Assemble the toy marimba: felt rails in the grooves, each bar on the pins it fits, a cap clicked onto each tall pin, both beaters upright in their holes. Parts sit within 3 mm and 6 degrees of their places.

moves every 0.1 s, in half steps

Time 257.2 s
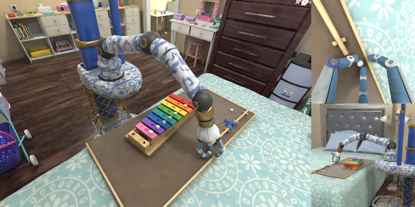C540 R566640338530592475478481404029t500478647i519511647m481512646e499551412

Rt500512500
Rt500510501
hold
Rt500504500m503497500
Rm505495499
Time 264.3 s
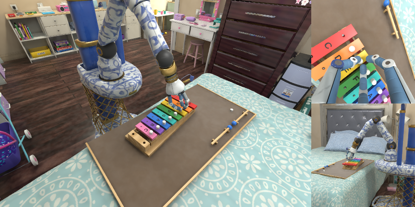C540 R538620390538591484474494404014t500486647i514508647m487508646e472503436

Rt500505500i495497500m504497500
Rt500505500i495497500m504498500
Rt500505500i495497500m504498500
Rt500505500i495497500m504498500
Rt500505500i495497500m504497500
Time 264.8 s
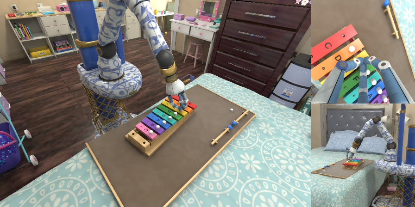C540 R538620390538591484474494404002t500493647i508505647m492505647e472503436

Rm505497500
Rt500504498i495497497m504497498
Rt500506497i493495496m506496497
R500502500
Ri493495496
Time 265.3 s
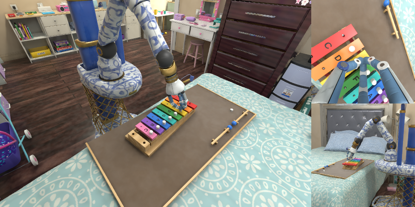C540 R538620390538591484474494404000t500494647i507504648m493504647e472503436

hold
R500502500
hold
hold
R500504500i493496496m505497497
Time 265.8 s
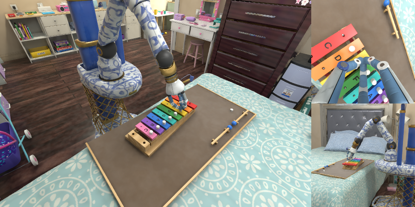C540 R538620390539591484474494404000t500494647i507504648m494504647e472503436

R500506500t500505497
R500510500
R500512500
R500516500i493496496
R499516502t500508496i490495494m506495496
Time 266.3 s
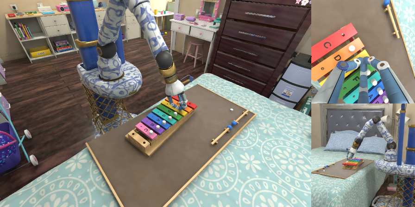C540 R538621390539591484474494404000t500494647i507504648m495505646e472504435

R499520502
R501502498500500500500
Rt500508497i490494495m507494497
hold
R500502500t500509496i489493494m509494496
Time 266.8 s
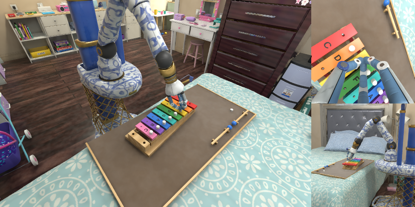C540 R538621390539591484474494404000t500494647i507504648m495504646e472504435

Rt500510495i488493492m509494494
Ri486492492m510493494
Rt500512494i485492491m512492493
Ri485491490m513492492
R502502501t500513493i484491489m514491491
R502496501i483490489
R502488501t500515492i482490488m515490490
R502480501i481489487m516490489
R500480500t500515491i481489486m517489488
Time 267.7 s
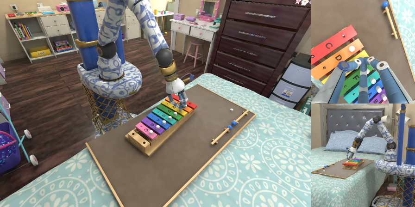C540 R538619390539591484474494404000t500495647i506504648m495504647e471503437

R500482500t500515491
R501482498t500516490i479488485m518488487
R500486500t500518489i477487483m520487485
Rt500519488i476486481m522486483
R500498500t500513493i484490489m514491490
Rt500505497i493496495m505496496
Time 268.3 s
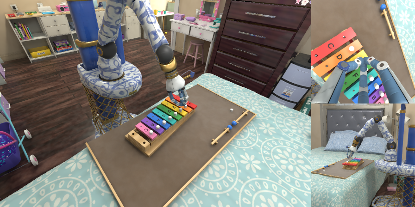C540 R538615390539591484474494404000t500495647i506504648m495504647e470501439

Rt500503498i494497497m504497498
Rm504497498 B498503503
B493510511
Ri494497496m504497497 B487518519
B484522523
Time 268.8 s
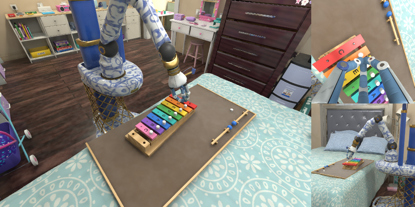C540 R542615398540591485477494403000t500493647i507504648m494505647e472501445

B485520521
B490512514
B497508506
B503515503
Ri494497497 B507529505
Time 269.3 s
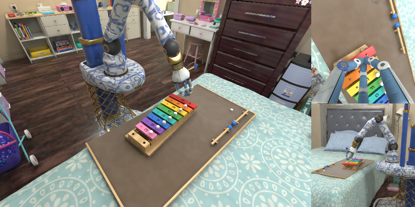C540 R548615411540591487481494402000t500494647i507505647m494505646e476501456

Rm504498498 B510540508
B511545509
B511545508
B510539507
B507527505
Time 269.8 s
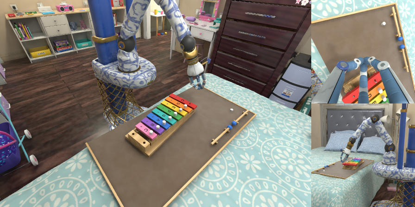C540 R571615428540591488484494401000t500494647i507505648m494505646e496501469

B503513503
hold
hold
hold
hold
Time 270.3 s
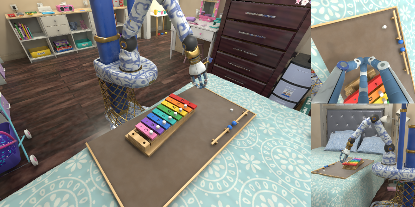C540 R572615430540591488485494401000t500494647i507505648m494505646e499501472

hold
R516500491t500503498
R537500482t500498499i499500498m500500499
R565500469497496503500t500489499i507505499m492504500
R586498460494492504500t500484499i513508499m487507500
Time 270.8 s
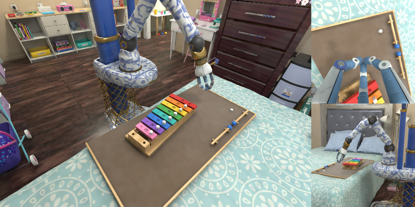C540 R582615425539591488487493401007t500488646i509507646m490507646e505505471

R602502452492490505500t500486500
R608508447490488505500
R609520446490488505500
R605534450490488505500i501500500
R587556458490490505500
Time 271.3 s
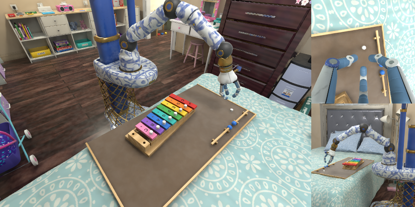C540 R607619413535592485497485401030t500477646i519512646m481512646e525525465

R563572469490490503500t500501500
R535566481493494502500i499499500m500499500
R514550492
R503526499499498497500
Ri500499500
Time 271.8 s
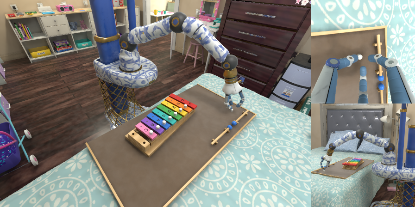C540 R615633409534593483503481402028t500478646i519511646m481511646e533540462

R500502500
hold
hold
R503502499
R507506498
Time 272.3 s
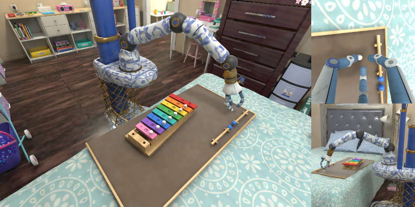C540 R616633409534592483503481402028t500478646i519511646m481511646e533541461

R507510498
R507510498
R506508500
R504508500
R504510500
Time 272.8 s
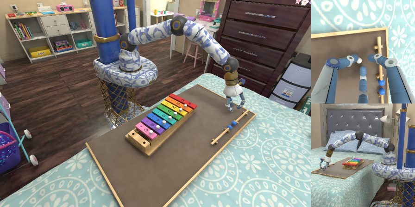C540 R618636409534592483503481402028t500478646i519511646m481511646e535544461

R503510499
R503512499
R500510500
R500510500
R500506500
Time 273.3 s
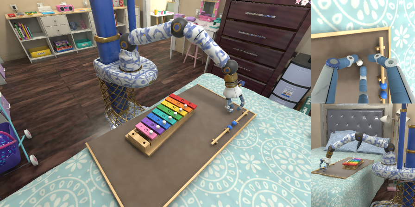C540 R618639408534592483503481402028t500478646i519511646m481511646e535546460

R500506500
R500504500
R498504499
R498504499
R500506500
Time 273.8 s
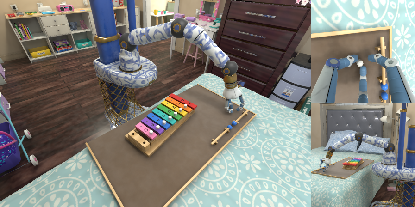C540 R618640408534592483503481402028t500478646i519511646m481511646e536547460

R500508500499500502500
R500500500t500500501
R500498500500500500500
hold
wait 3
Rt500508500m506497500
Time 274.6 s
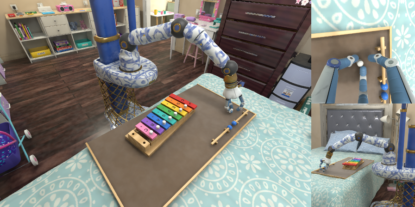C540 R618640409534592483503481402028t500479647i519511646m481511646e536547460

Rt500512499
Rt500512499m505497500
Rt500505499m503498500
R500500500t500501499m505494499
Rt500497498m508491497
